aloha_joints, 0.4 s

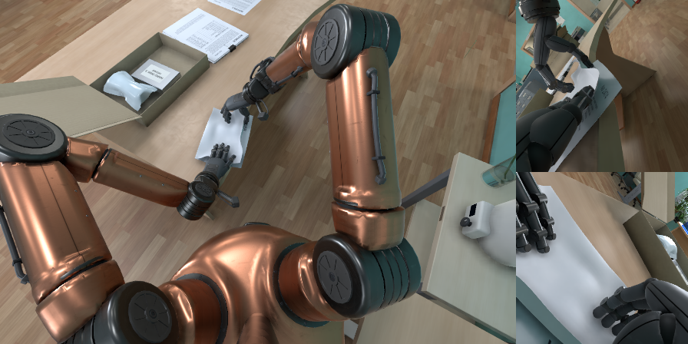R joints 1 55 -5 90 -136 -29 71, 546 -81 764, 0 1 -100, 40 92 1, 44, tips 12 10 105, 17 67 106, 3 67 105, -11 68 102. L joints 20 69 28 138 8 -70 -58, 391 5 721, 23 -9 -97, -90 37 -25, 24, tips 47 -87 62, 22 -120 81, 3 -128 86, -14 -121 82. Torso joints 33. Camera 40 -16 1402, 43 -12 -90, -26 -97 0
[0.356, 1.206, 0.487, 2.414, 0.148, -1.229, -1.007, 0.30, 0.047, -0.087, 0.062, 0.022, -0.120, 0.081, 0.003, -0.128, 0.086, -0.014, -0.121, 0.082, 0.009, 0.954, -0.090, 1.565, -2.382, -0.505, 1.231, 0.55, 0.012, 0.010, 0.105, 0.017, 0.067, 0.106, 0.003, 0.067, 0.105, -0.011, 0.068, 0.102, 0.033]

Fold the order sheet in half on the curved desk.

[0.349, 1.202, 0.487, 2.405, 0.180, -1.193, -1.018, 0.12, 0.047, -0.087, 0.062, 0.023, -0.121, 0.081, 0.008, -0.114, 0.098, -0.014, -0.121, 0.082, 0.009, 0.933, -0.091, 1.576, -2.395, -0.512, 1.244, 0.54, 0.012, 0.012, 0.104, 0.018, 0.068, 0.105, 0.003, 0.067, 0.105, -0.011, 0.068, 0.102, 0.033]
